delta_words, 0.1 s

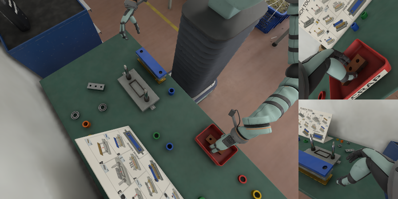R -113 595 584, 28 82 -50, -80 -9 -60, 59, tips 12 3 105, 20 75 105, 6 75 105. L 263 716 58, 0 100 0, 79 0 62, 28, tips 15 -19 105, 19 -59 105, 4 -58 105. Base. Camera 1560, -4 93 36, 100 5 0

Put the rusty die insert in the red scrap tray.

R left 3 up 11 tipaway 1 ccw 1 close 1t500500500i500499500m500499500 L up 1 close 15t501481495i500510498m500509497 B500500500
